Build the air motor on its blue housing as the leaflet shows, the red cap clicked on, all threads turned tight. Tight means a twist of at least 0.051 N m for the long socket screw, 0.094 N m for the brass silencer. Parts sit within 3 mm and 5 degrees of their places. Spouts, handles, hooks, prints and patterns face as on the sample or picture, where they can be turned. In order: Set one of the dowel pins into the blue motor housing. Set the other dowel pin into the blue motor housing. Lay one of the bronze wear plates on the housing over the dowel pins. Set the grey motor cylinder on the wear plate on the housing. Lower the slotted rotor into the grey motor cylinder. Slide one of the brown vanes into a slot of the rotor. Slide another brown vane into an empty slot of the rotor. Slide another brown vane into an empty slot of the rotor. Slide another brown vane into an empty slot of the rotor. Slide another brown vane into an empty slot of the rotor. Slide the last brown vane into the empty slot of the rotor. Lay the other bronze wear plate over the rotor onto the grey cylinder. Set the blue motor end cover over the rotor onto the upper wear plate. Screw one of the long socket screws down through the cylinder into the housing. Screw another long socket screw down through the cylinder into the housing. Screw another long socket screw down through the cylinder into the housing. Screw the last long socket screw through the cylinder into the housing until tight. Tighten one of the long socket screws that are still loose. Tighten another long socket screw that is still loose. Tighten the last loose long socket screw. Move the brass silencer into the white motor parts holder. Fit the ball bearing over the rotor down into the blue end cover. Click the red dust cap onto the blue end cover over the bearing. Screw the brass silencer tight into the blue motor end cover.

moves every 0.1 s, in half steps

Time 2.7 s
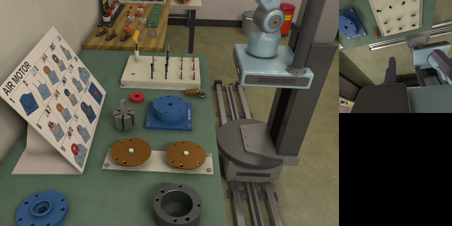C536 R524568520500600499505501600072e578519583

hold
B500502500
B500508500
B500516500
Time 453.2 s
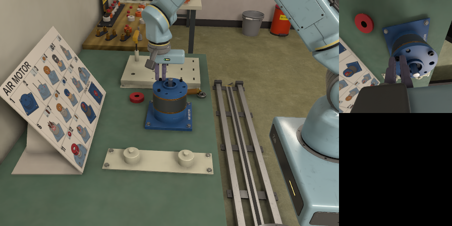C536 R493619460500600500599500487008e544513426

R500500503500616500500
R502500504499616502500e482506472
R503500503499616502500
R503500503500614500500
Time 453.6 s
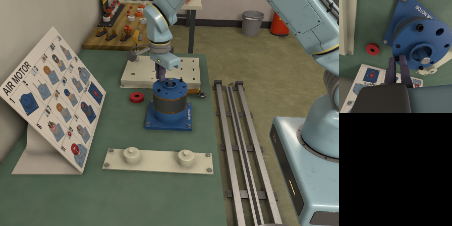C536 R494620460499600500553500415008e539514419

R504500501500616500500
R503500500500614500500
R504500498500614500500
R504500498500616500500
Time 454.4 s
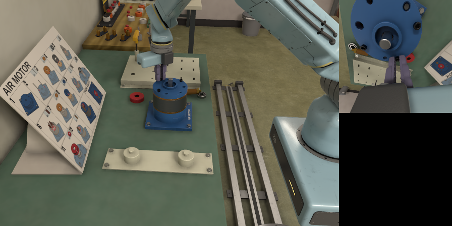C536 R495620460500600500414499449008e529523401

R500500497500524500506
hold
hold
hold
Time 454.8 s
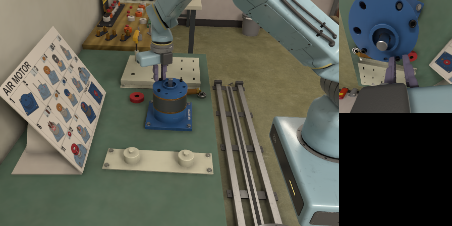C536 R495620460499600500411499455014e528524400

hold
R500500500500472500500
R500500503500444500500
R499500504500416500500
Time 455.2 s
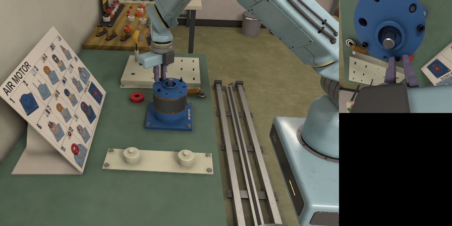C536 R495620461500600500427500432014e529523402

R498500506500396500500
R496500505500386500500
R493500502500384500500
R492500501500384500500
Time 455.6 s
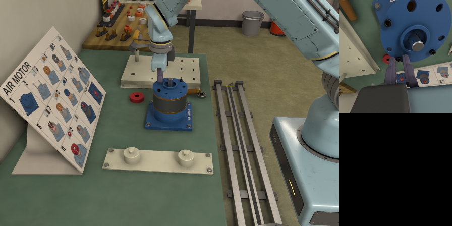C536 R494620461499600500504500400014e534518411

R493500499498384499500e526484549
R494500498498384499500
R494500498500386500500
R495500493500386500500
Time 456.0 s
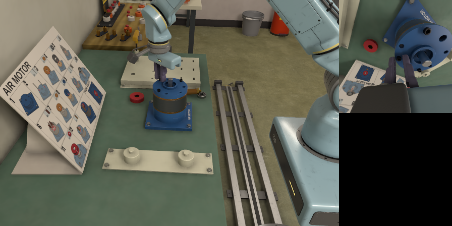C536 R493620460499600500581500441014e540515421

R497500495500384500500
R500500494500386500500
R499500492500386500500
R501500493500384500500
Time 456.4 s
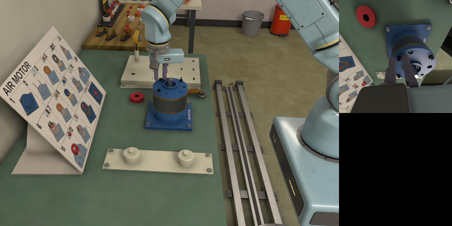C536 R493620459499600500597501525014e544513428

R502500494500386500500
R505500494500386500500
R505500494500386500500
R505500497500384500500
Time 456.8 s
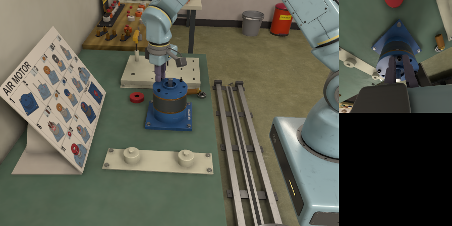C536 R493619458499600500542501591014e549512436

R507500498500384500500
R508500499500384500500e524504542
R507502501500386500500
R507502504500386500500
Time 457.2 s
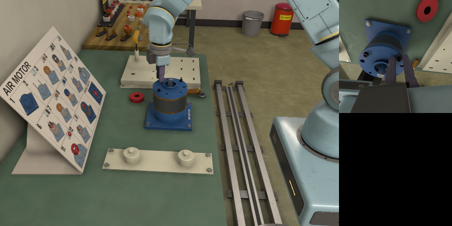C536 R495620458499600499456500590014e554513444

R507500504500386500500
R506498505500388500500
R503500505500390500500
R500500506500390500500
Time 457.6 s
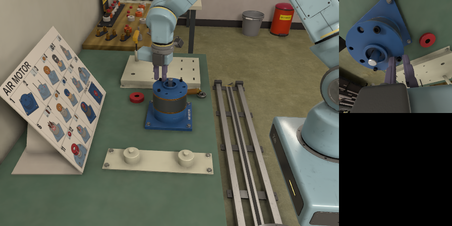C536 R496619459500600500403500526014e558515452

R502500507500394500500
R501500508500396500500
R499502507500394500500
R496500505498396499500e517528544
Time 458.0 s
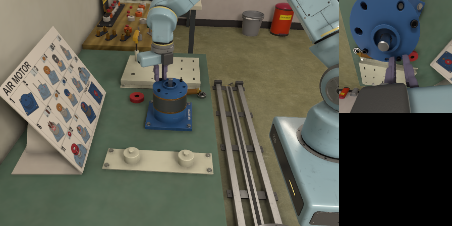C536 R496619460500600500415500448014e561518458

R495502503498396499500e526548568
R496502505499402502500e529556570
R496500502499424502500
R495498496500448500485e503516515
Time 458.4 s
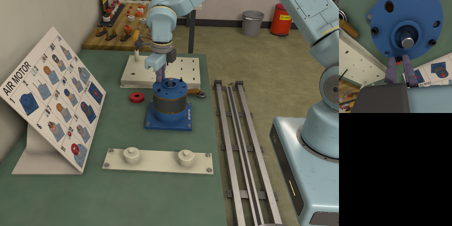C536 R495619461499600499464499407014e566528470

R495500496500474500500
R497500497500492500500
hold
hold
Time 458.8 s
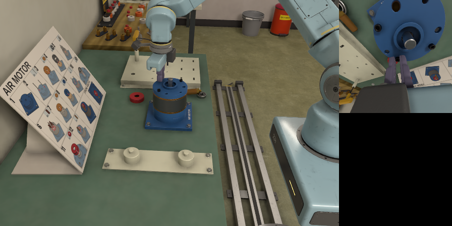C536 R495619461500600500472500404008e566528471

hold
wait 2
R498500499500526500500
R501502498500554500500
R501502496500578500500e483464459
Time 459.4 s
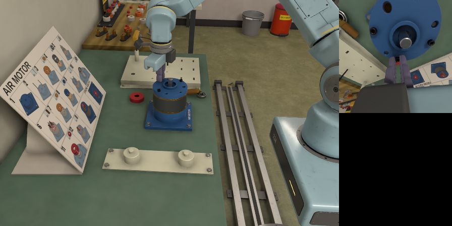C536 R495619461500600500454500411008e566527470

R501502496500598500500e471446430
R501500496500606500500
R501500496500608500500
R501500496500606500500
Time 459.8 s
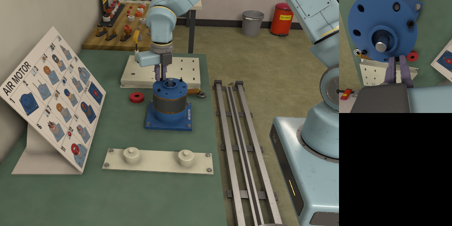C536 R496619460500600499405499469008e561519459

R501500496500608500500
R498500496501608498500
R498500496501610498500
R498500496500610500500
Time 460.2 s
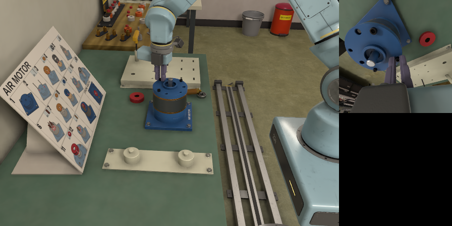C536 R495619459500600499413500549008e558516451

R497500497500614500500
R497500497501614498500
R497500497501614498500
R496500499501616498500
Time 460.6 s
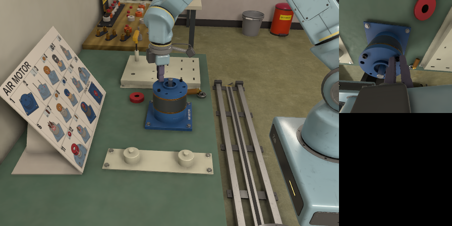C536 R495620458499600499483500599008e553513443

R497500500500614500500
R497500500500614500500
R497500500498616499500
R499500502498616499500
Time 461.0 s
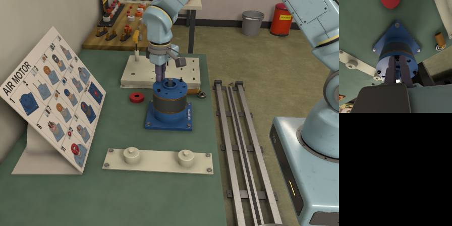C536 R494620459499600500565501576008e549512435

R499500502500614497500
R499500502500616497500
R500500503500616500500
R500500503500614500500
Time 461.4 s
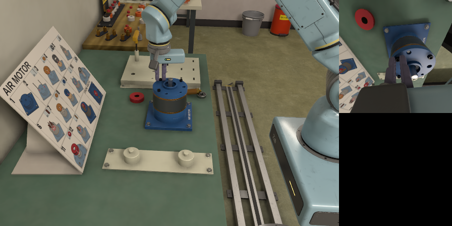C536 R493620460499600500600501498008e544513427

R502500501500616500500
R502500501500616500500e482506469
R503500500499616502500
R503500500499614502500
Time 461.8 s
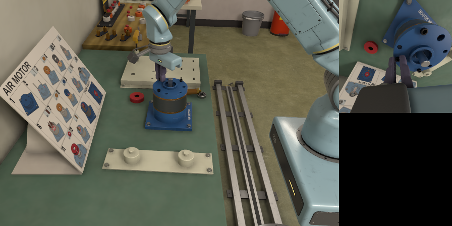C536 R494620461499600500562501421008e539514419

R503500500500616500500
R503500500500614500500
R503500497499616502500
R503500497499616502500
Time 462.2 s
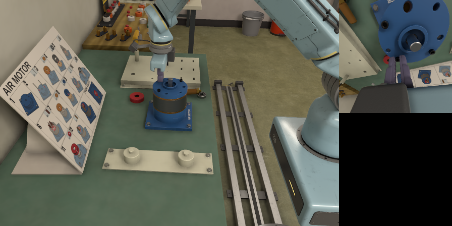C536 R495620461499600500478500402008e534518410

R503500497500616500500
R501500496500602500500
R500500497500582500500
R500500497500552500510e490512484
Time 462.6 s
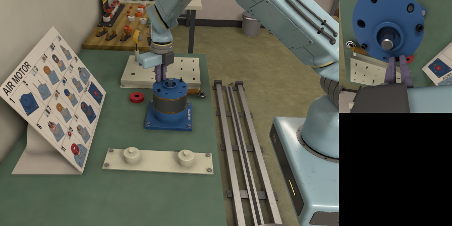C536 R495620460499600500416499445008e528524401

R498500499500522500506
hold
hold
R498500499500498500500
hold
